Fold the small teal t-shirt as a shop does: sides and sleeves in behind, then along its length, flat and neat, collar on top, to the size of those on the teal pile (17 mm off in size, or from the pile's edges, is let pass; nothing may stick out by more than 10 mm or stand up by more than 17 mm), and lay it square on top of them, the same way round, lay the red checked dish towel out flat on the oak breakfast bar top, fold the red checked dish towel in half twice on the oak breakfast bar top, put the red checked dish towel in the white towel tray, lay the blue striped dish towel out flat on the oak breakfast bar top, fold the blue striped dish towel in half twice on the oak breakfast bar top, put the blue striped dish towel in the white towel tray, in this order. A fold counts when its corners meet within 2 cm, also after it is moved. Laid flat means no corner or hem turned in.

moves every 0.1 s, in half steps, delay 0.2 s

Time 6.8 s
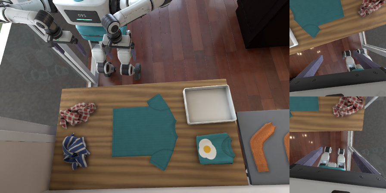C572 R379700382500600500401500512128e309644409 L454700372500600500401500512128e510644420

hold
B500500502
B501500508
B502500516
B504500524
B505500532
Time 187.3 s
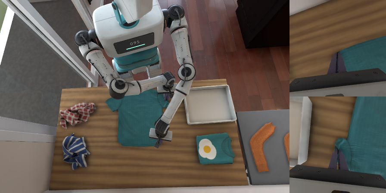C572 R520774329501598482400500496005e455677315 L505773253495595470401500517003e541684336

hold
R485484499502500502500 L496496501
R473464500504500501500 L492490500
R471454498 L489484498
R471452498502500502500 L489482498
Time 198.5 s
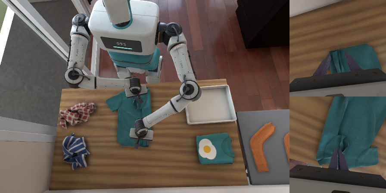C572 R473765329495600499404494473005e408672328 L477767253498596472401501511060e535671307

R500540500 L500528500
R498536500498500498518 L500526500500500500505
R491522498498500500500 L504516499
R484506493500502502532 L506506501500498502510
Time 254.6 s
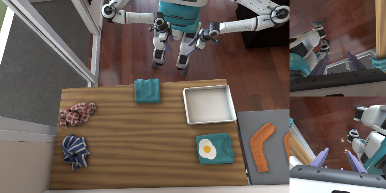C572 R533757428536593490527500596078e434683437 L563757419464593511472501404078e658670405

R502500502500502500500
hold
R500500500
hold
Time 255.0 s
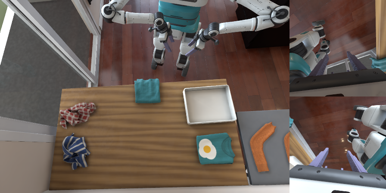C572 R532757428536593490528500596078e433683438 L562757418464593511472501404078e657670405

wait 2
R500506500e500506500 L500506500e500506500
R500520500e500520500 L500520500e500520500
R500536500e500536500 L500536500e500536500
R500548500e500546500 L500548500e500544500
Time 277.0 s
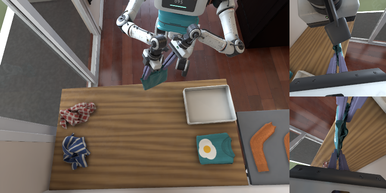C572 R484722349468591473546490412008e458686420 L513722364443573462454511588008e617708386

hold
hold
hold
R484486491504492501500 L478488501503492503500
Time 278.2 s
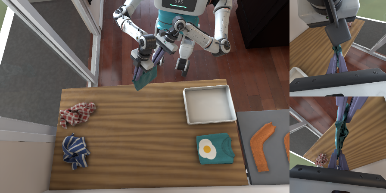C572 R470711343470591473568501427008e455675422 L493710365449573454432499573008e591700384

R460492495503484505500 L446490506503484505500
R458496495503484505500 L444494506503486505500e447478512
R456496497503486505500 L444496506503486505500e444482517
R458496497503486505500 L446494506503484505500e441488521
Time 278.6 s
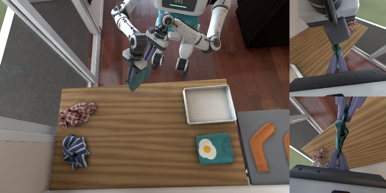C572 R462708341470591472576506436008e453673423 L483707366453573451424494564008e580696385

R458496497503484505500 L446494506503484505500e446484522
R458494497503484505500 L444494506501486506500
R458494497501486506500 L444496506501486506500
R458496497503486503500 L444496508503486505500
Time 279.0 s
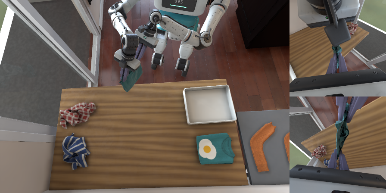C572 R452707340470591471583510445008e449673426 L471706367457573447417490555008e567692390

R460496497503486503500 L450494507503486505500e453470529
R477496497 L470496505
R494498499500498502500
hold
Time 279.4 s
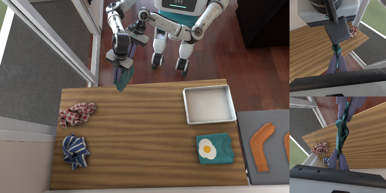C572 R443706340470590470588514454007e446672428 L459705369460573444412486546008e554686397

L500500500
L498500500
hold
Le507474496
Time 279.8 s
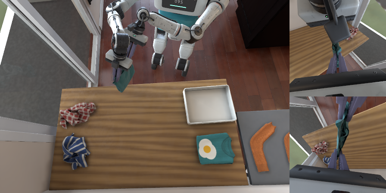C572 R444706340470590470588514454007e446672428 L459705369459573444412486546008e555686397

Le514454491
Le520432489
Le519436494
Le514440499
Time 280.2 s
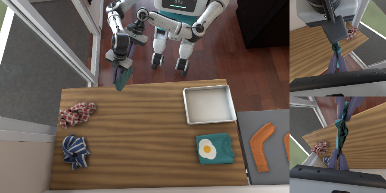C572 R444706340470590470588514454007e446672428 L459705369459572444412486546008e556682396

Le511452502
hold
hold
hold
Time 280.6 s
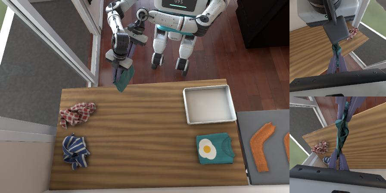C572 R444706340470590470588514454007e446672428 L459705369459572444412486546008e559669396

B501500504
B502500513
B503500523
R503500497 L502500498 B504500532
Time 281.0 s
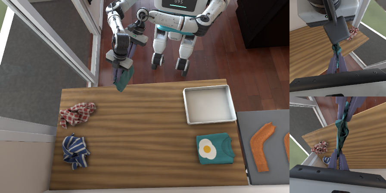C572 R445706339470590469588514455007e446672427 L460705368460572444412486545008e560669396

B506500540
L502500500500498500500 B507500548
B508501556
R502500500 L502500500 B509501563
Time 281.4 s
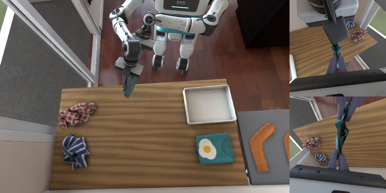C572 R461706326474590466593514465007e452672416 L473705357466572440407486535008e568669396

R504500499500498500500 B510501568
L502500500 B510500572
B510500575
B511501578
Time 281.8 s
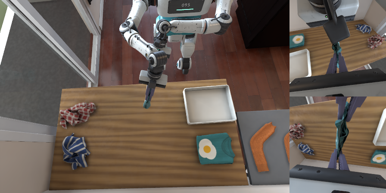C572 R500706306482590461598514488007e472672390 L504705339481572434402486513008e590669398

L502498500 B511501579
B511501578
R500498500 B511501577
B511501574
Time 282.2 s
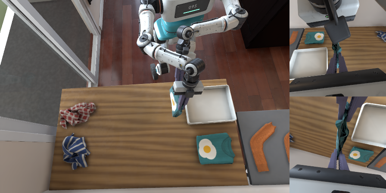C572 R545706295492591458598514512007e497672369 L541705328498573431402486489008e609669407

B510501570
L498500500 B509500565
B508500559
B507500553
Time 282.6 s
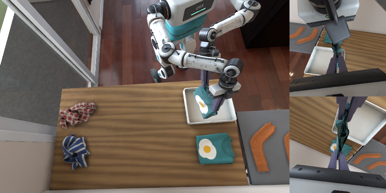C572 R586706295501591458593514533007e524672357 L576705326513573432407486467008e625669418

R498500500 B506501545
B505500536
L498500500 B504500527
R496500499 B503500518
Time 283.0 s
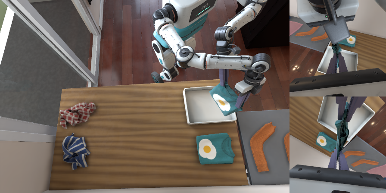C572 R611706299507590458588514545007e539672353 L596705328521573435412486455008e632669425

B502500509
R498500498 L498500500 B506500502
B518500499
B533500499
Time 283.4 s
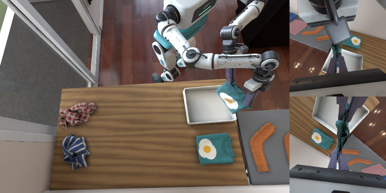C572 R619706301509590458586514549007e546672351 L603705330525572436414486451008e635669429

L505504495 B546500500
R503504497 B553500500
B554500500
B550500500
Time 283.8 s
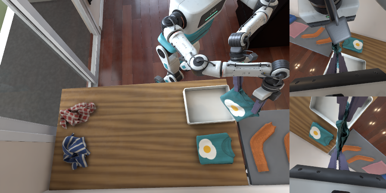C572 R629706289509590458586514549007e554672341 L613705317525572436414486451008e643669419

B541500500
B527500500
B511500499
B505500493
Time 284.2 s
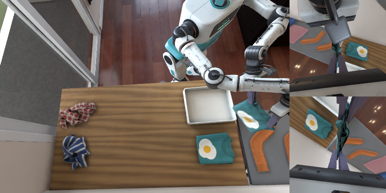C572 R642707272509591459586514549007e568672324 L626706301524573436414486451008e658669402

B510500480
B521499464
R498506492 L501504494 B530499451
R497504495500502500500 B537498441
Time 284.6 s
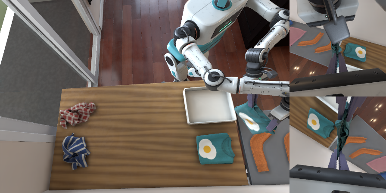C572 R638706267507590458588514545007e568672320 L623705297522572434412486455008e660669396

L498500498500502500500 B541498434
R500500500 B542497431
R500500500502500500500 B541497432
R498500500 B538498437
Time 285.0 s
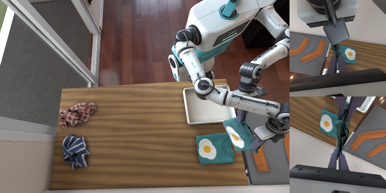C572 R610706242497590457596514524007e552672309 L602705273507573432404486476008e658669361

L498498502 B533499445
R502498502 B526499457
L500498502 B517499471
B508499486
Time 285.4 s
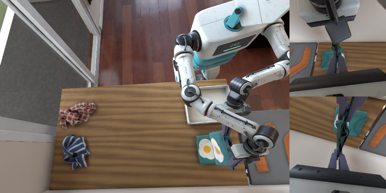C572 R584707226491591459599514508007e539672302 L581706259495573432401486492008e652669336

R503496503 L505498503
R505498503
hold
hold
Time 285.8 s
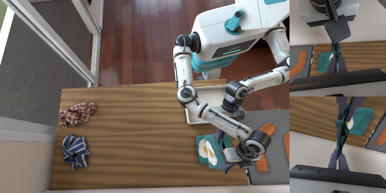C572 R580706225490591459599514505007e537672302 L578705258493573431401486495008e651669332

hold
hold
hold
hold
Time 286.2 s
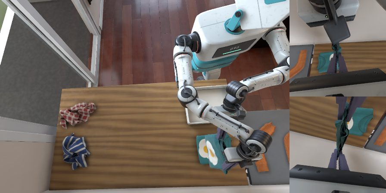C572 R580706225490591459599514505007e537672302 L578705258493573431401486495008e651669332

hold
hold
hold
hold
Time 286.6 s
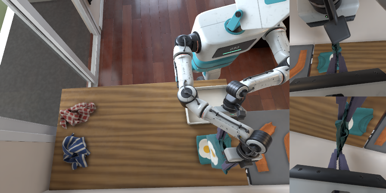C572 R580706225490591459599514505007e537672302 L578705258493573432401486495008e651669332

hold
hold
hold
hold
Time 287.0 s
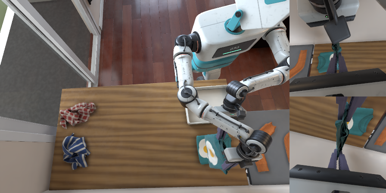C572 R580706225490591459599514505007e537672302 L578705258493573432401486495008e651669332

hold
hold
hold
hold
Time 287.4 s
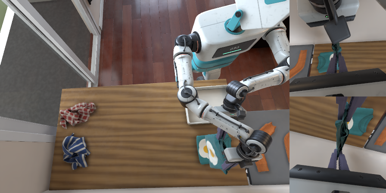C572 R580706225490591459599514505007e537672302 L578705258493573431401486495008e651669332

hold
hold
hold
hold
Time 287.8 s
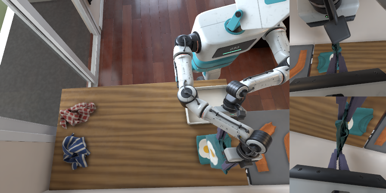C572 R580706225490591459599514505007e537672302 L578705258493573431401486495008e651669332

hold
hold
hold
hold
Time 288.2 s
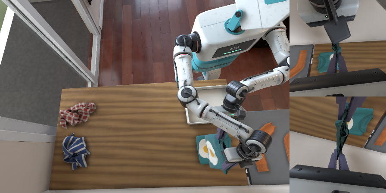C572 R580706225490591459599514505007e537672302 L578705258493573431401486495008e651669332

R498502500 L498502500
R492512502499500504500 L490514502499500504500
R482524504500500510500 L482526504500500510500
R478530503501500512500 L480530502499500513500
R480532502498500511500 L480530502498500511500
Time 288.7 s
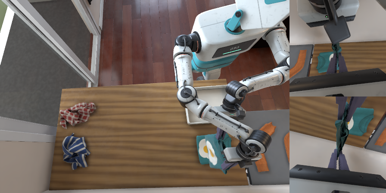C572 R579707225488590459599515505007e536673302 L577707258492572431401485495008e651670332

R479532505498500511500 L479530505500500510500
R477530505499500513500 L479530505499500513500
R479530505501500512500 L480532504499500513500
R482530504500500510500 L482530504500500510500
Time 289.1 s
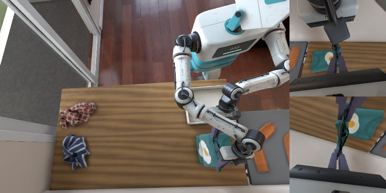C572 R575714226481589458597524505007e533677301 L573713259486571431403476495008e652675331

R494524501500500508500 L492526502500500508500
R506520501 L505522503
R515520501501500504500 L515518501499502504500
R513520501 L515520501e522508499
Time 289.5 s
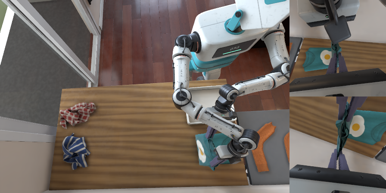C572 R571721227474587458595531505007e532679301 L569720260481570431405469494008e653681331

R515520501498500502500 L515520501500500502500e518508500
R515520501498500502500 L515520501500500502500e518512500
R516522500499500504500 L516522500501500504500e521516502
R520520500499500504500 L520520500499500504500e525510501
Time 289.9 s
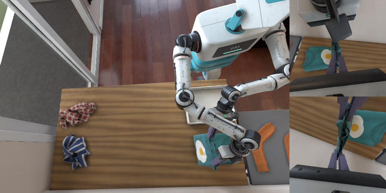C572 R574725227472586458594533505007e535681301 L573724260479569430406467495008e658683331

R523520501 L521520502499500504500e530512504
R521518502500500502500 L521518502
R521522502499500504500 L521522502501500504500
R521522502499500504500 L523524501501500504500
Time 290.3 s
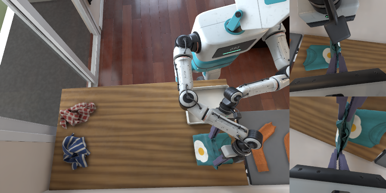C572 R578730227470585457593536505007e540683301 L577729260477568430407464495008e663686331

R521520502499500504500 L522520499499500504500
R519518502 L518518500
R513512501500500502500 L513512501
hold
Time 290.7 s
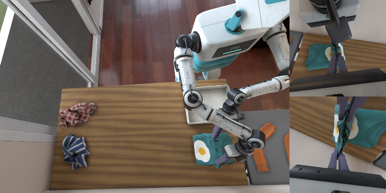C572 R583734227467584457592539505007e545685301 L582734260476567430408461495008e669690332

hold
hold
hold
hold
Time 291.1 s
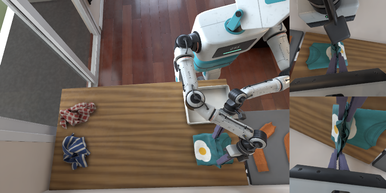C572 R585736227467584457592539505007e547686301 L583735260475567430408461495008e671691332

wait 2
R498500498 L498500500
R496500499 L496500499 B500500502
R494500499500502500500 L494500499500502502500 B500500505
R492500502 L492500502 B500500507
R486500501500502500500 L490500502500502500500 B500500510
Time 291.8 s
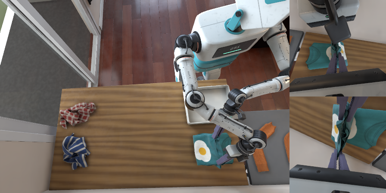C572 R585736227467584457592539506007e547686301 L583735260476567430408461495008e670691332

R480500502500504500500 L484500502500504500500 B500500512
R478500501500504500500 L480500500500504500500 B500500514
R471500500500504500500 L478500501500504500500 B500500515
R466500502500506502500 L474500502500506500500 B500500515
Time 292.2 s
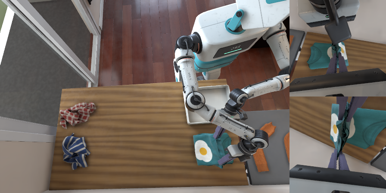C572 R587736227468584457592539507007e548686299 L585735260476567430408461493008e671691335

R464500502500506502500 L470500503500506500500 B500500516
R464500502500506500500 L470500503498506502500 B500500516
R462500502500506500500 L468500503498506502500 B500500515
R462500502500506500500 L467500501500506500500e478492495 B500500514
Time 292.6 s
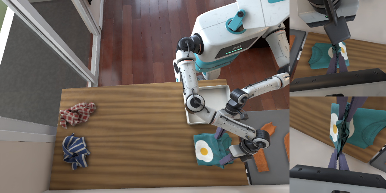C572 R588736227467584456592539507007e547687297 L586735260477567430408461493008e671691337

R463500500500506500500 L469500501500506500500 B500500513
R465500500500506502500 L474500502500506500500 B500500511
R469500501500506502500 L476498501500506500500 B500500508
R474500502500506500500e478494501 L478498501 B500500506
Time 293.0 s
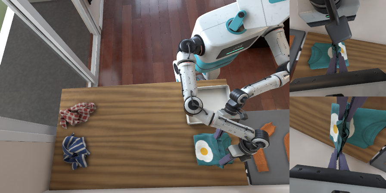C572 R587736227468584456592539507007e545687294 L586736260476567430408461493008e669691340

R478500501 L482500502500504500500
R484500502500502500500 L486500501
R488502501 L490502500
R492500500 L494500499500502502500
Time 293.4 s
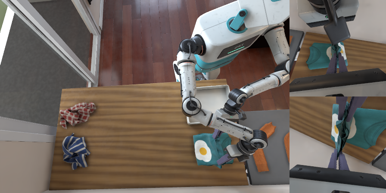C572 R585736227467584457592539505007e543687293 L583735260475567430408461495008e667690341

R496500501500502500500 L498500500
hold
hold
hold
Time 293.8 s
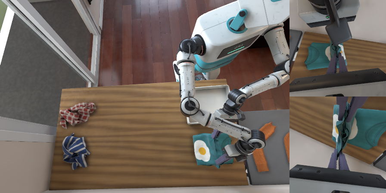C572 R583736227466584457592539504007e541687293 L582735260474567431408461496008e667691340

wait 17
R502500500 L502500500
R510500500500500502500 L510502500500500502500
R521502502 L519502502
R525502503499500504500 L525502503499500504500
R525502503499500504500 L523502501
